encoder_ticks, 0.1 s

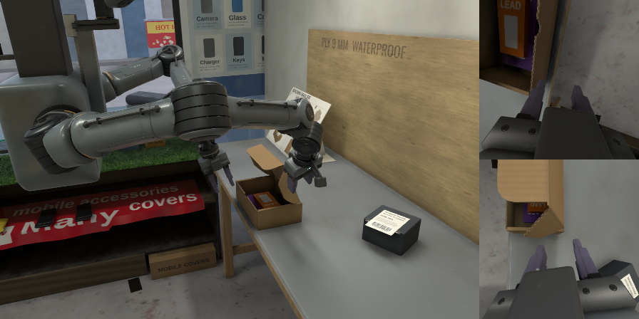R joints 111 36 -123 81 -40 32 43, 633 -170 169, 16 50 -85, 94 17 28, 48. L joints 108 23 -120 117 -57 -12 90, 462 82 75, 29 -8 -95, -96 -2 -29, 48. Torso joints 392. Base. Camera 211 -1048 637, 25 89 -37, 96 -28 -3
3306,2463,651,2965,1592,2414,2533,48,3282,2314,677,3376,1395,1913,3076,48,392,0,0,2048

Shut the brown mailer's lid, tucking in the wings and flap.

3307,2463,651,2965,1591,2415,2533,48,3315,2468,662,3409,1456,1959,2941,48,391,0,0,2048
